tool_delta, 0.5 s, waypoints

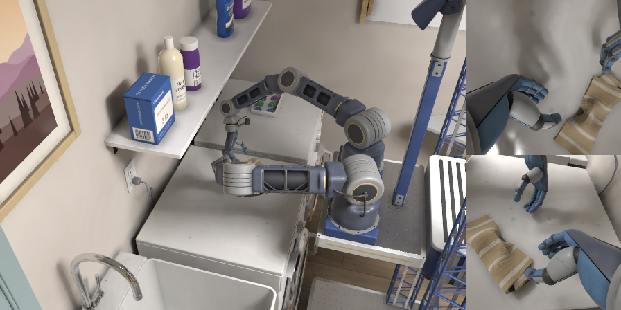R 18 1307 1570, 57 81 -12, -66 37 -65, 40, tips 13 13 104, 17 65 105, 3 65 105, -11 66 102. L 11 1324 1423, 69 50 52, 58 -81 0, 40, tips 12 -13 104, 17 -66 105, 4 -65 105, -11 -66 102. Camera 1377, -1 64 77, 100 1 0

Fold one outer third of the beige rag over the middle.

R495500499502503499501t500500500i500500500m500500500r500500500 L507498509494501501500t500500500i500500500m500500500r500500500
